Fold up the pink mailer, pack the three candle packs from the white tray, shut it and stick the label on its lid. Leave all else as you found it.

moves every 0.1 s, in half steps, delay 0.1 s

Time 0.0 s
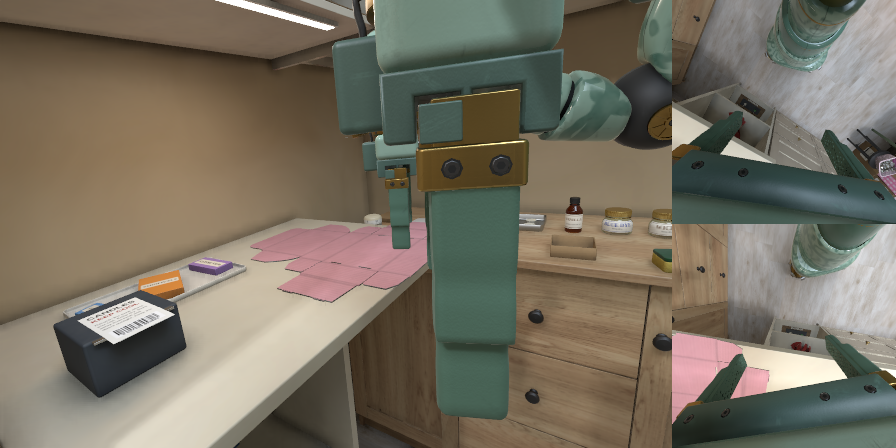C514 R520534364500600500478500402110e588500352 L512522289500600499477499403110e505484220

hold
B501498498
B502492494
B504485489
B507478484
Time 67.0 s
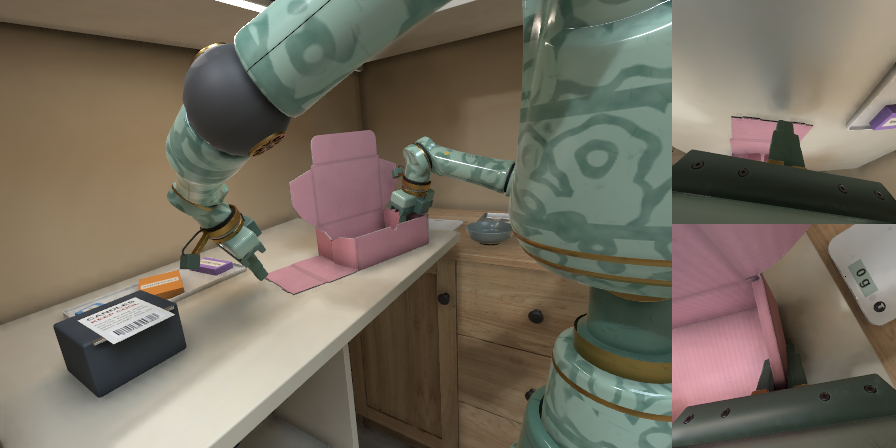C514 R538568473480594528581500559009e608529418 L457564412525587543436482574000e480490333

R500504500500500506500 L502504500502500498500
R500504500497500510500 L504508500
R500504500495500512500 L504510500502500496500
R500504500493500514500 L504510500504498496500
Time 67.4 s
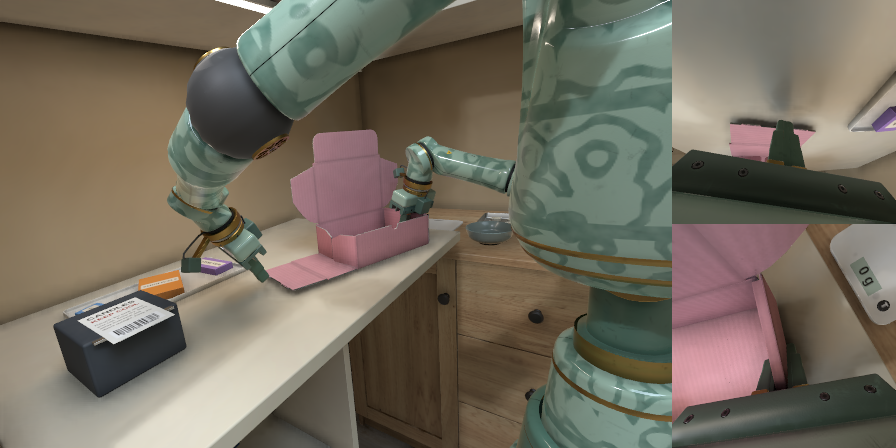C514 R538568474475594525581506559009e608529417 L457566412527586544435482574000e480491333

R500504500495500512500 L506508502504498496500
R500504500499500510500 L508506504504500496500
L521502513504500494500
L531496522504502494500
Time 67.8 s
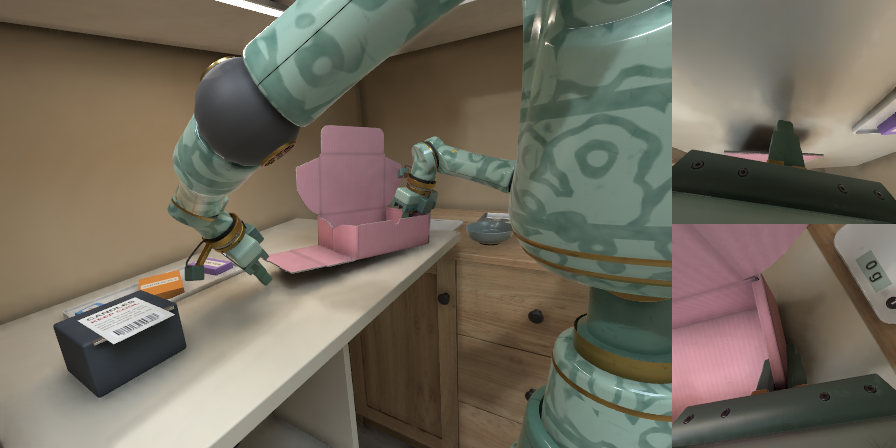C514 R538568474470593521580513558009e609530417 L459567413529584546434482573000e481493333

R500506500504500500500 L525482519506510498500
R500506500506500496500 L515470511506518502500
R500506498510500493500 L515466511508516498500
R498508498512498491500 L519470515508512494500
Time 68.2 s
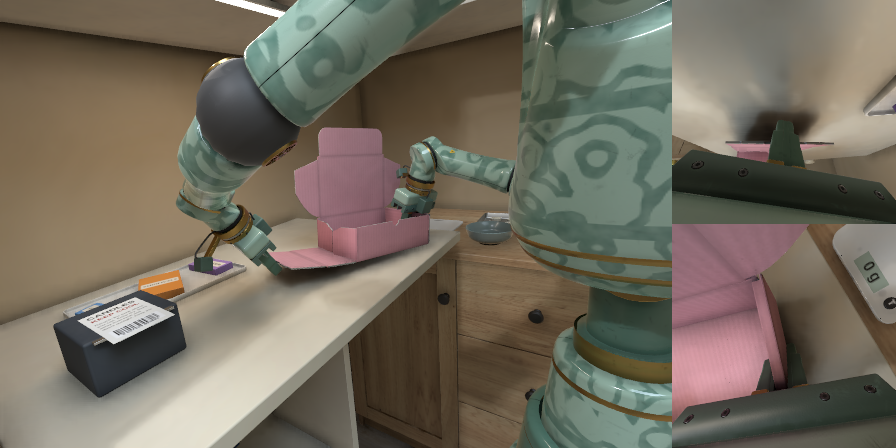C514 R538568474473594523581509558009e609529417 L464563417534581547440480578000e481493334

R498508498510498492500 L525484519508508492500e501498510
R498508498508498494500 L531494522506504492500e503502512
R498508500506500498500 L535490524504500494500e502502504
L535482524
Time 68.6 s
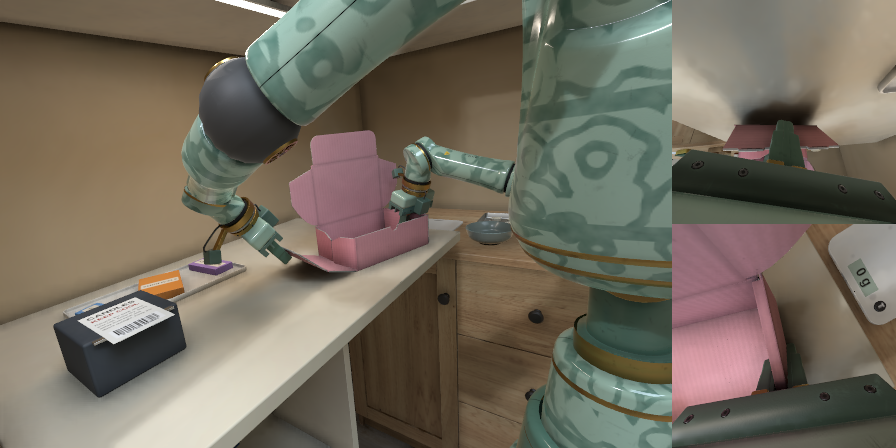C514 R538568474480594528581500559009e607529418 L469559421541577549443479580000e481492336

L539482526498500502500
R498508498 L546484532498500506500
L540474530501502520500
L539464524504508536510
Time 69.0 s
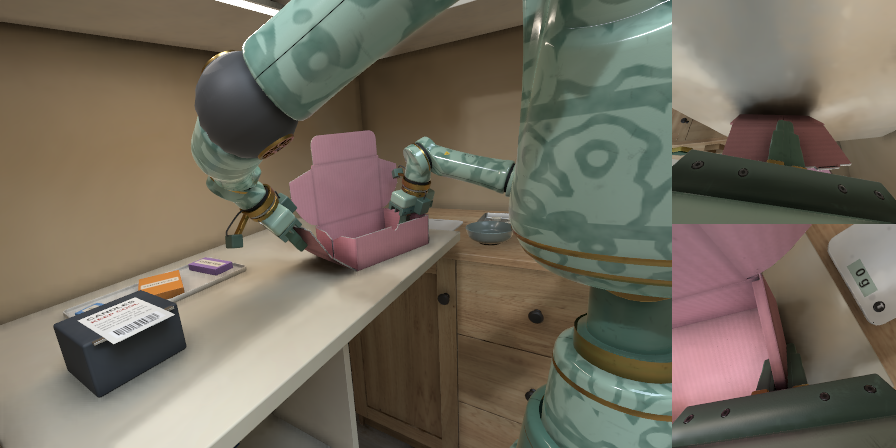C514 R538568474480594528581500559009e607529417 L478555427538579549444478579000e481491335

L537466518506532548507
L531476514507558554516
L521482511503570560500
L514484507501572562526e493472526
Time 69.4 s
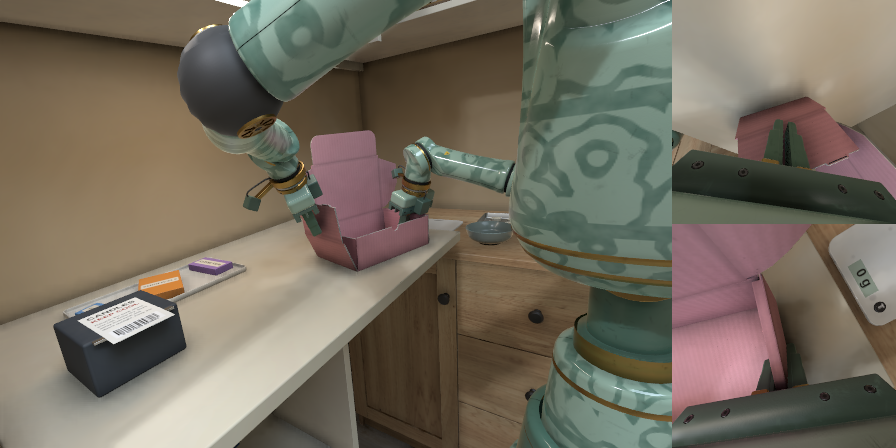C514 R538568474480594528581500559009e607529418 L485548431518589543492458590016e478485337

L510482505499570564500
L506480506495568566517
L505476510491566567500
L503474516489564563513
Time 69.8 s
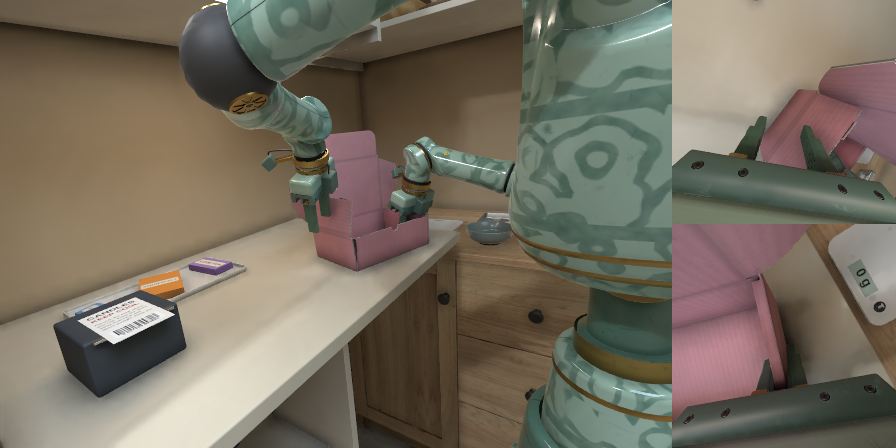C514 R538568474480594528581500559009e607529418 L487544432496593537550470581048e477480342

L511486523494552540500
L523504529499536514500
L527522527504518498500
L529534521509504488500
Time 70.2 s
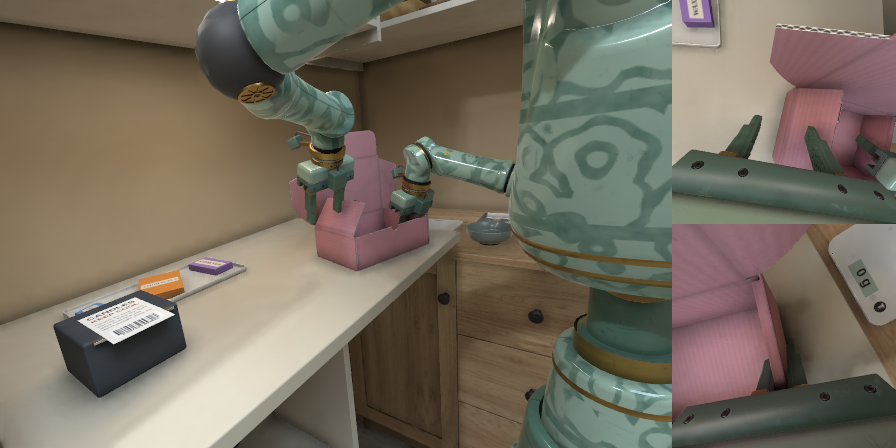C514 R538568474480594528581500559009e607529418 L489543438485591538580489559061e479477349

L525536517511500481500
L519534513511500481506
L514534509511498483500
L512536505507498488500
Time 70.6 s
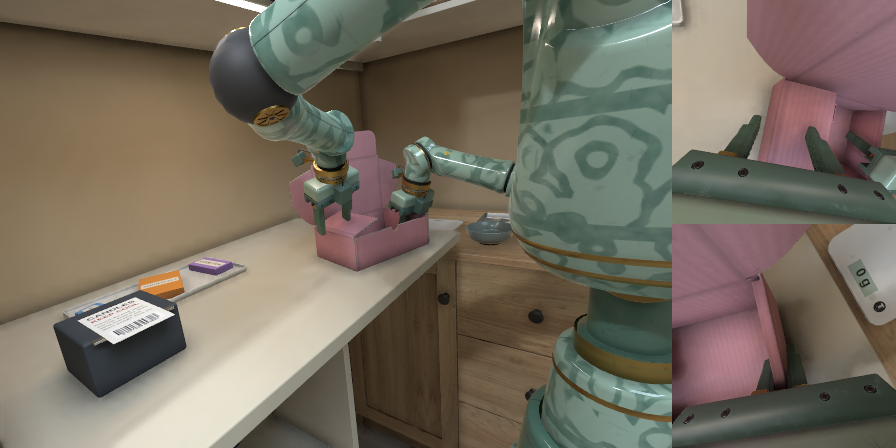C514 R538568474480594528581500559009e607529418 L494550441496589545579475556067e481483349

L510534505496500506500
L508528506483500523495
L500528502481498529500
L494528496485500527490
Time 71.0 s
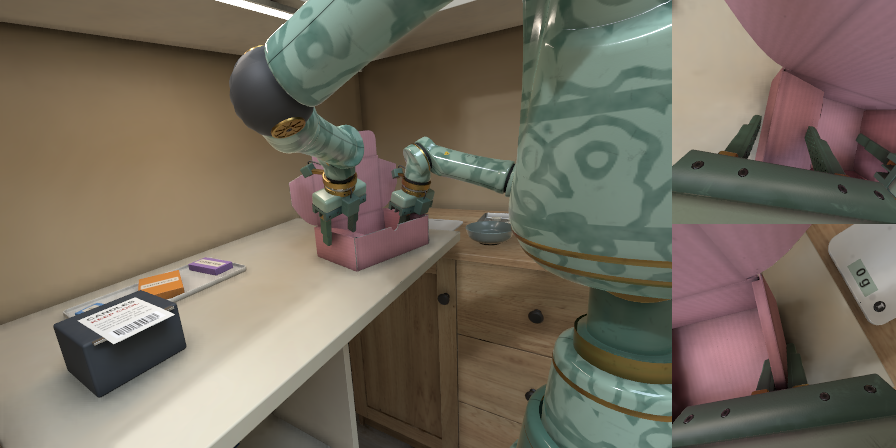C514 R538568474480594528581500559009e607529418 L496557442489591540580485558062e484487352

L490528493489500519500
L488530493493500510489
L488530493496500506500
L488526491496500504487
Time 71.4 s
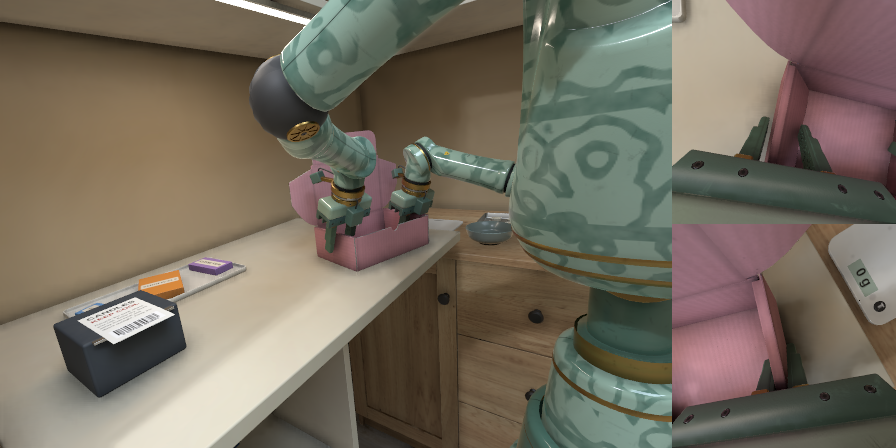C514 R538568473480594528581500559009e607529418 L494563441478591534581498558041e488488357

L486518493494500500500
L480514491494498498488
L475512489494498498500
L473510487494498502490
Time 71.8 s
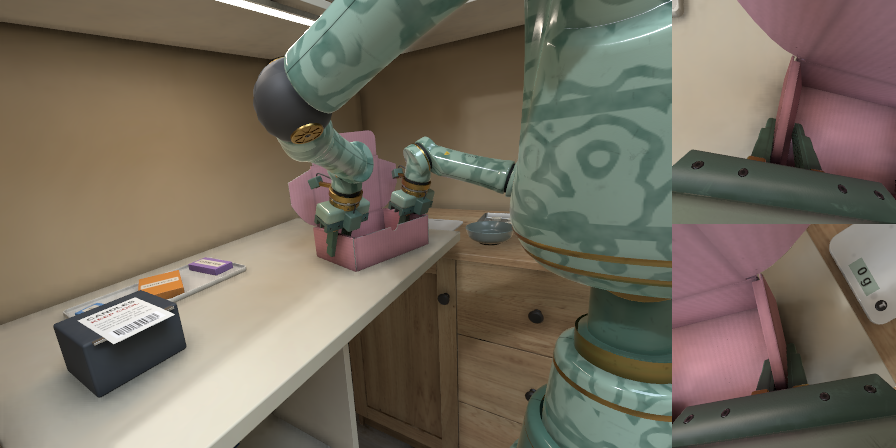C514 R537568473479594528581501559009e607529417 L493565440480593532581498558023e488489357

L478508491496498504490
L484508493496498504490
L486508495496498506491
L486508495496500506492
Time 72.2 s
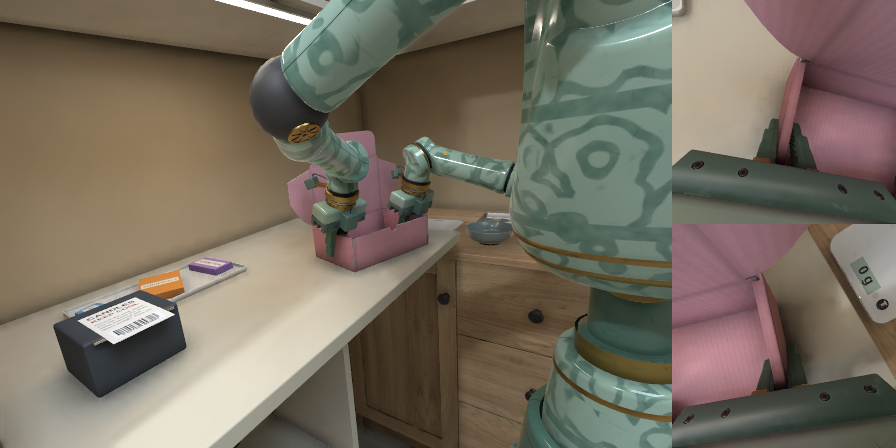C514 R537568473479594528581501558009e607529417 L492565440480593532581498558016e488489357

L486508497496500504492
hold
hold
L492520498
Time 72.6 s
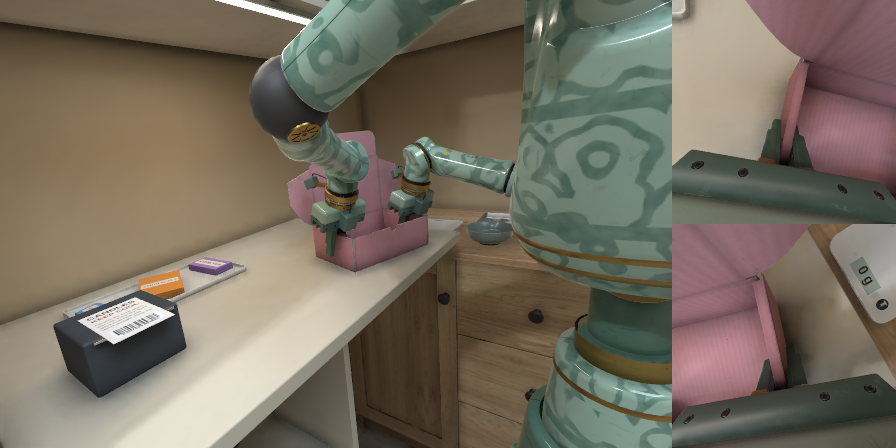C514 R537568473480594528581500558009e607529417 L492565439479593531581499558010e488488357

L492532498
L494544500
L496546500
L498536500
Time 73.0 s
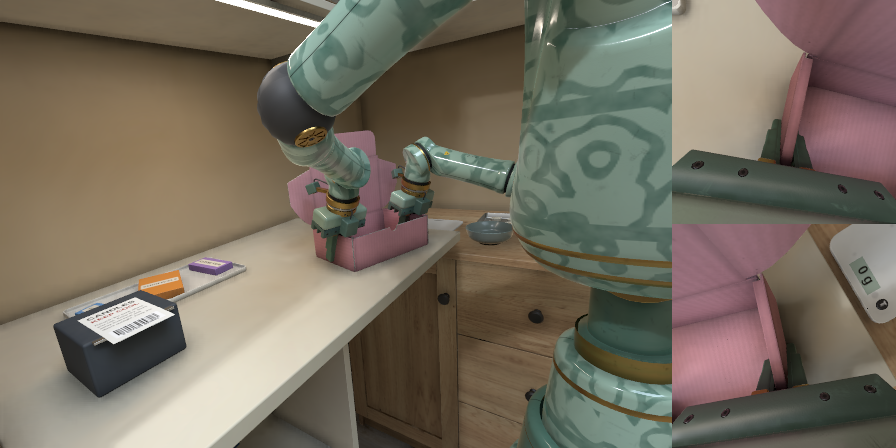C514 R537568473480594528581500558009e607529417 L491568440478593530581501558010e490490358

L496534498
L496532500
hold
hold
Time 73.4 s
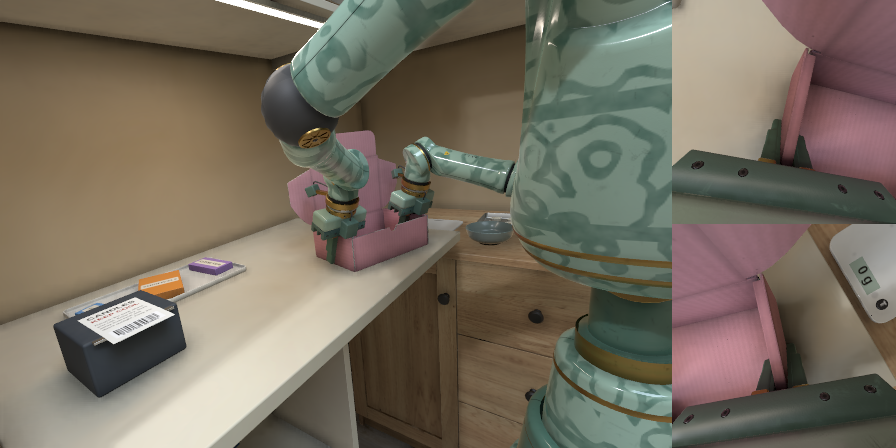C514 R537568473480594528581500558009e607529417 L491569439479594529581500558010e491490359

R500504504502498500510 L498514500502500502504
R496500502500500500517 L500502500500500500515
L500498502
R498498500 L500492504
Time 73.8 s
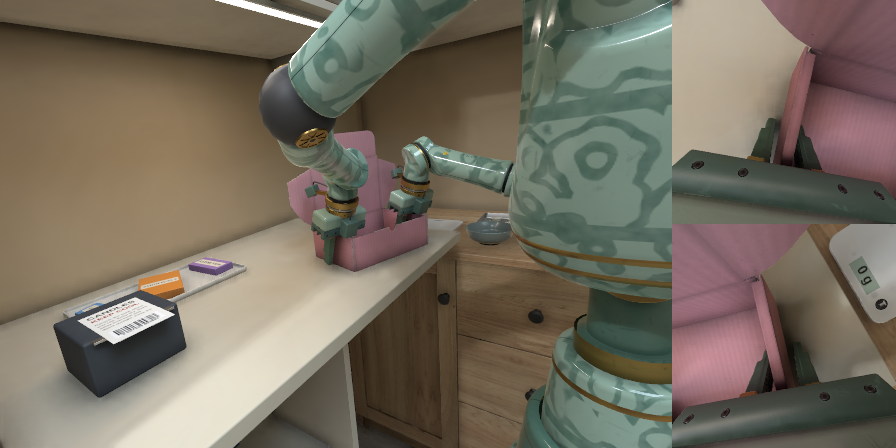C514 R537568473480594527581500558026e607529418 L492569439480594527581501558024e490490359

R500486500 L500462502
R500472500 L500426498
R500460500 L506406492
R500454498e501496520 L507406482500500500505e465444484
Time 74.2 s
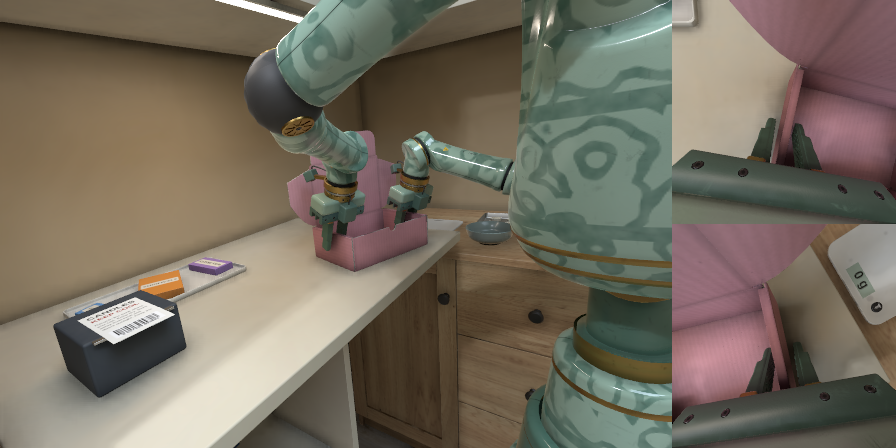C514 R537564473480594528581501558026e607529418 L492558439479594529581500558024e487486357

R502450498 L492426454496500498500
R504448496 L470452425494500496516
R504450492 L449470398494500494500
R507454490 L434480383492498492514
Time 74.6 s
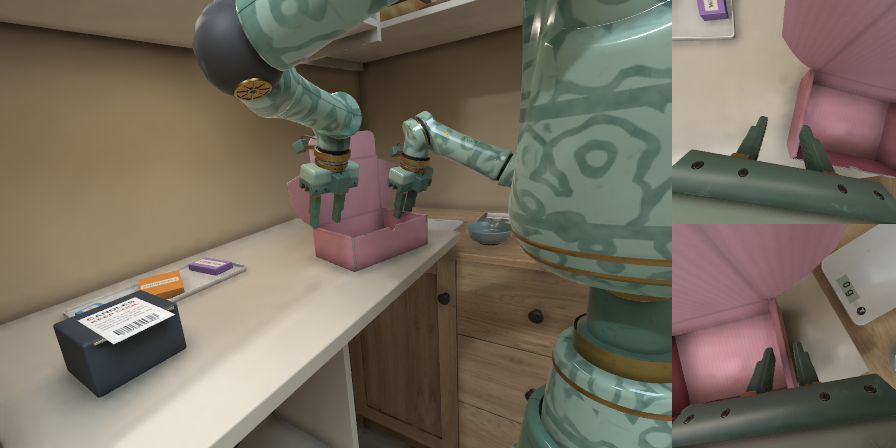C514 R538553472479594528581501558026e607528422 L488544427480594527581501558045e478476348

R513462489498496498500 L434490381
R520472491496492498504 L438496387496498496516
R532476494494486498500 L440498391496498496500
R542480496494480496500 L443498397496496496515
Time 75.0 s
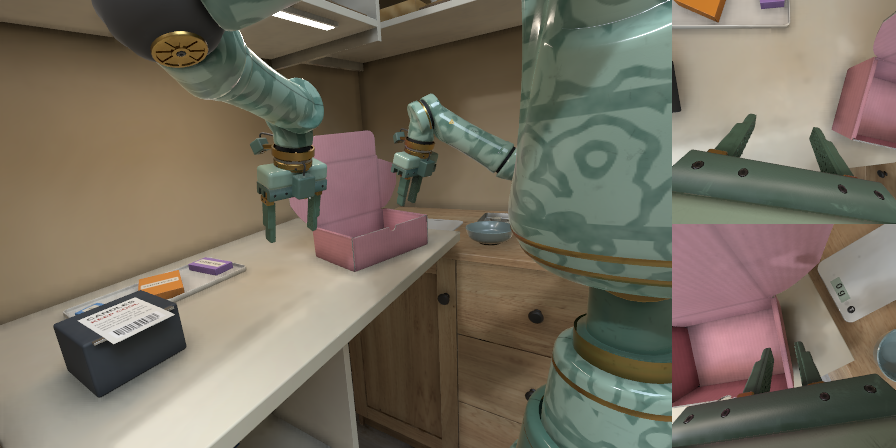C514 R541545470479594525578501562030e608528427 L474542401483596523581500559075e471472323

R540484496494480496500 L453498412
R532488496494484496500 L465500434498498498500
R520494499496490498500 L480500465498498498500
hold
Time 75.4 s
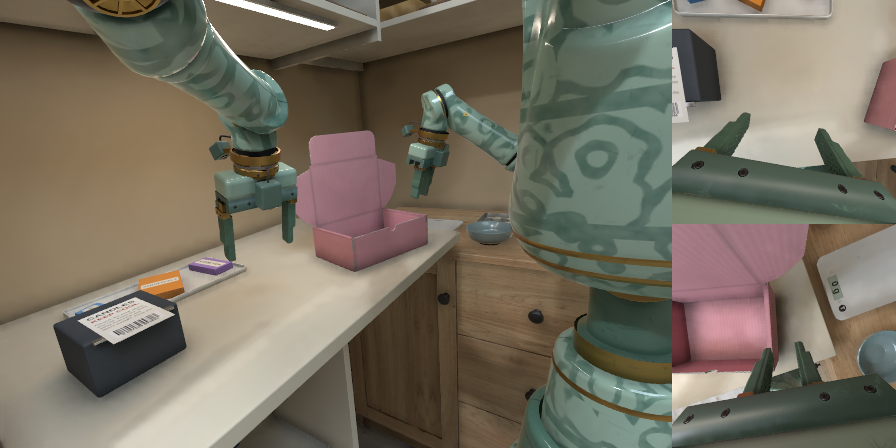C514 R549541469478596518569502572030e617527435 L464541384485597521579499561090e473468303

L500500500
hold
R500500498
hold
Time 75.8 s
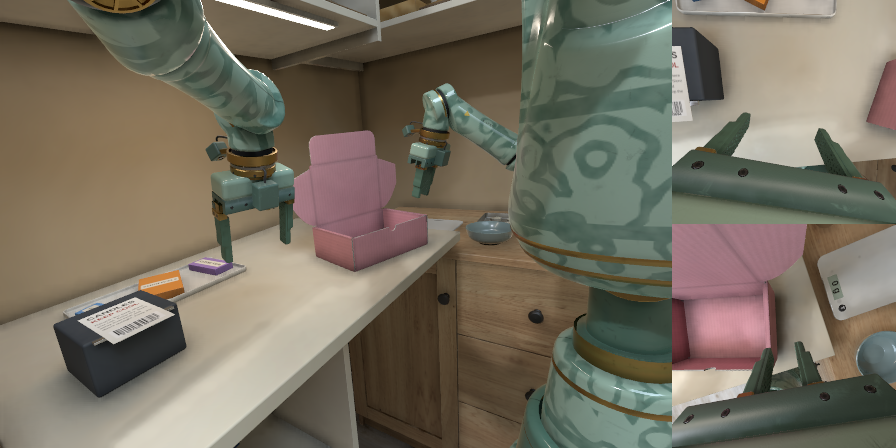C514 R549542469478596518569502573030e617527435 L464541384485597521579499561090e472468303

R502500498
hold
R502498498
hold
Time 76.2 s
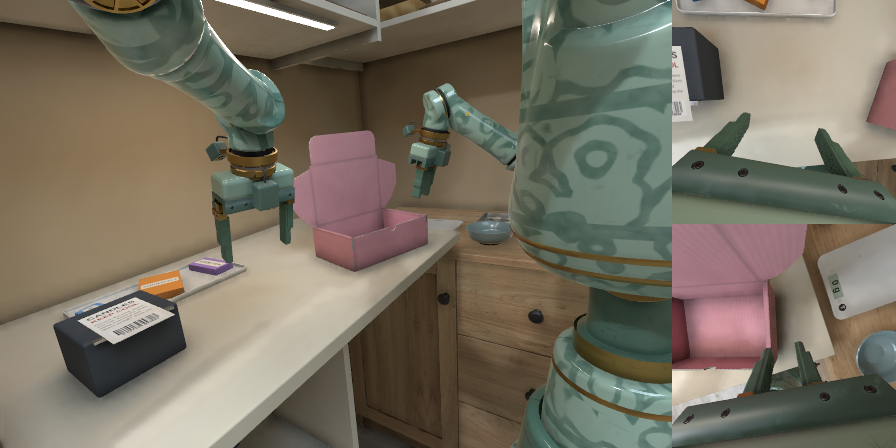C514 R549542469478596518569502572030e618527435 L464541384485597521579499561090e472468303

hold
R500500500
B501501496
B502504484
B505508468
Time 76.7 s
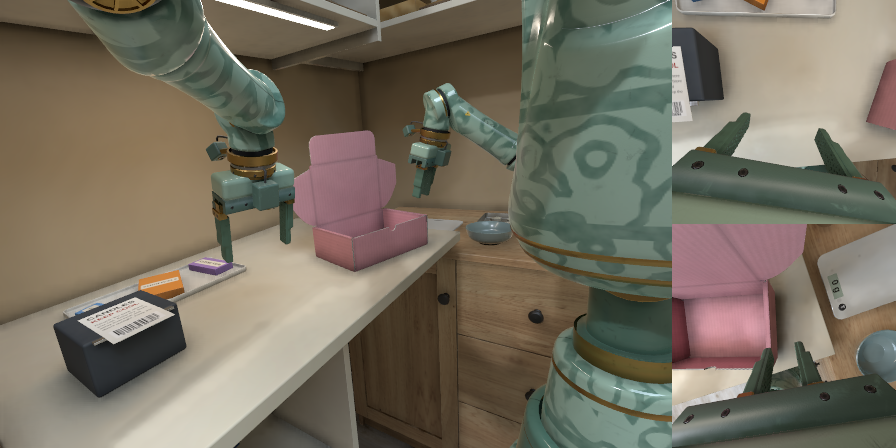C514 R550542469478596518569502572030e618527435 L464541384485597521579499561090e472468304

B508512453
B510515443
B511517437
B511517434
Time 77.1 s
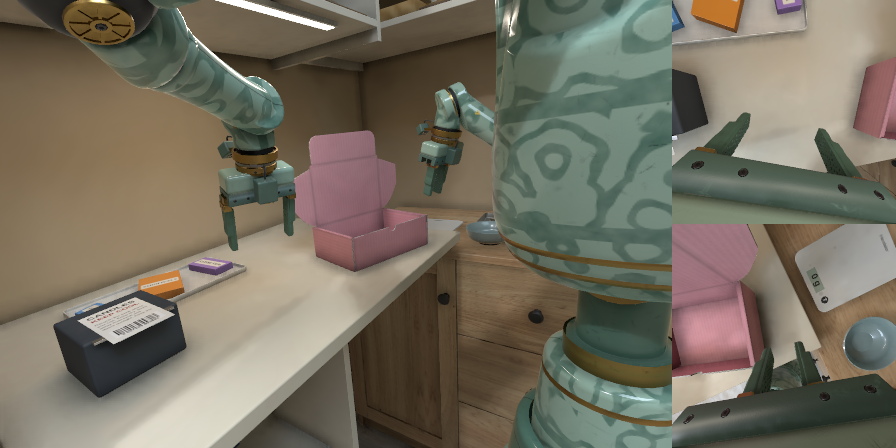C514 R559542473481596521578502562030e622527430 L463541400488597522587499550090e460468319

B510516437
B509514445
B507511458
B505507473
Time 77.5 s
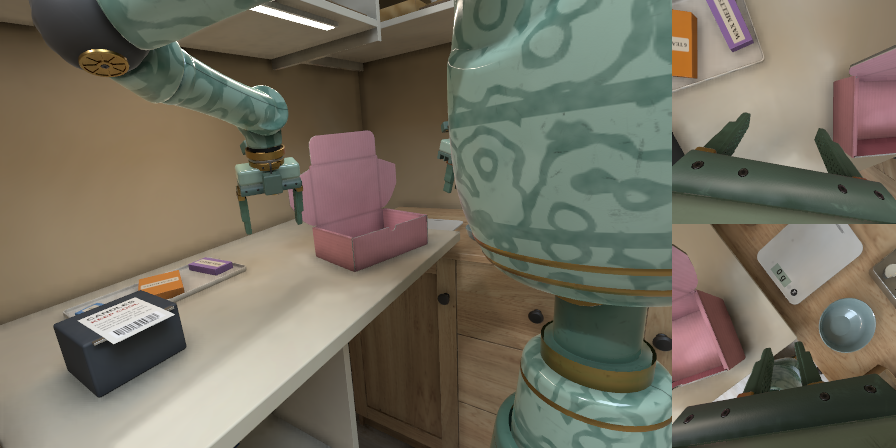C514 R573542475485596524589502546030e627527421 L465541422492597524595499532090e447468343

B502503489
hold
hold
hold
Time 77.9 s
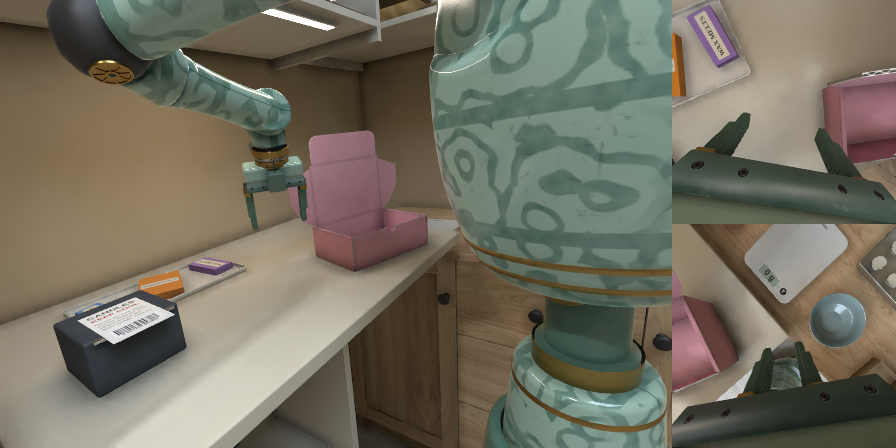C514 R576542475486596525591502542030e628527419 L466541428493597525596499528090e444468350

hold
R497494518525480485500 L484502499500498500500
R496488534551462471504 L466504496500496500500
R490486535556456469500 L454506494500496500500
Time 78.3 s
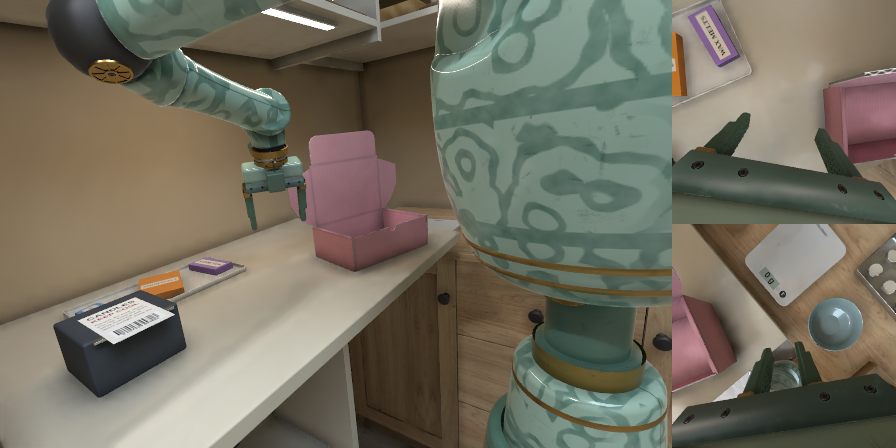C514 R576541477489594531588494547030e628528418 L465542428493597525596500528090e444468349

R486486535556452467500 L448506493502496500500
R484484539558450467500 L440506493502494502500
R482480539562448467505e554498491 L436508495502492502500
R480478539564444465500 L432508493500492500500
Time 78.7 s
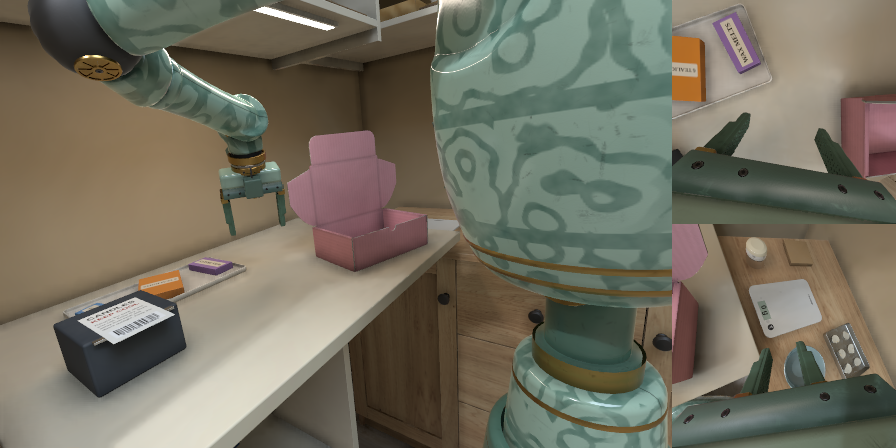C514 R573538487491571570556445562040e635529414 L451543426492596525595500533090e443468344

R478476537562442463500 L427508492500492500500
R476476535564438463500 L425510492502492502500
R474476533564434463507 L425510492502492502506
R474478531562430461500 L425508492502492502500
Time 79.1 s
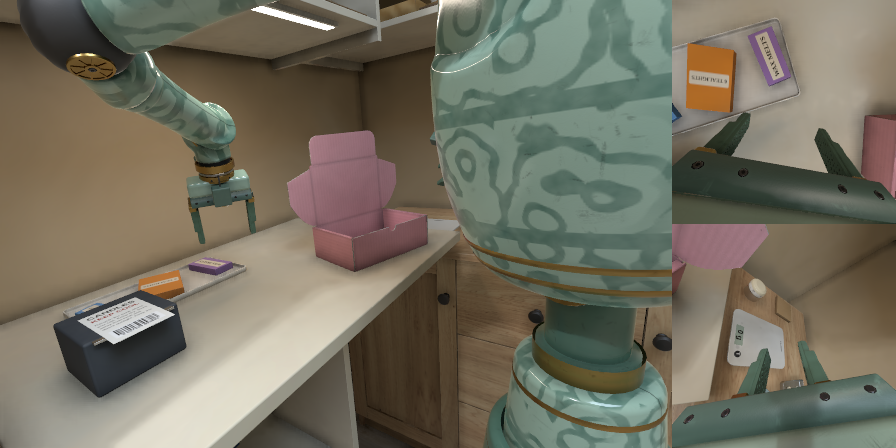C514 R568533494474540588516412545039e648525417 L437546424490596525593500537090e443468343

R473478529562426459500 L425508492502492502500
R473480525562424457500 L428510494502492502500
R475482521560422455500 L430508494500494502500
R477484517556420451500 L434508493500494502500
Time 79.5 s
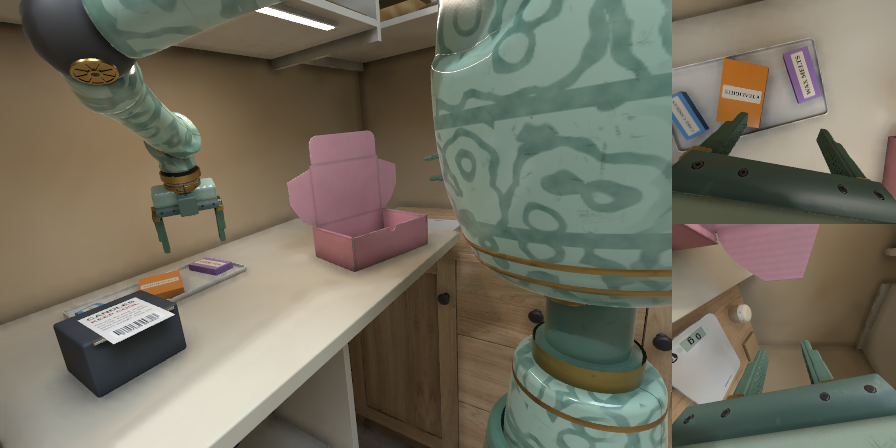C514 R562528500436513576474403495046e663513429 L420548422488596525590500543096e443470343

R481486515551422449500 L440508493502494502500
R485488515549424447500 L446506493502494502500
R489488515549426447500 L452506494502494502500e503502518
R495488512547428448500 L462504496
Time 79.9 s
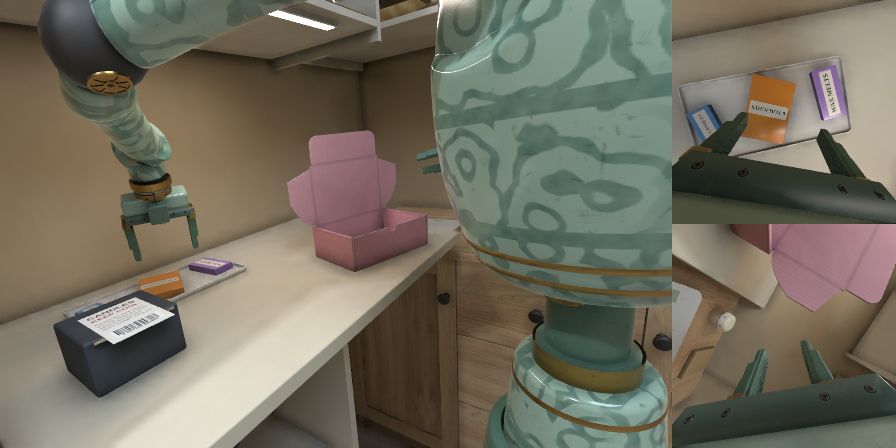C514 R557526503408520534462431439046e666499444 L407550421487596525588500547096e444472346

R497490510543430446500 L472502497500496500500
R492490502539432444500e441438565 L484502499
R484490493537434446500e429438562
R471490483535436448500
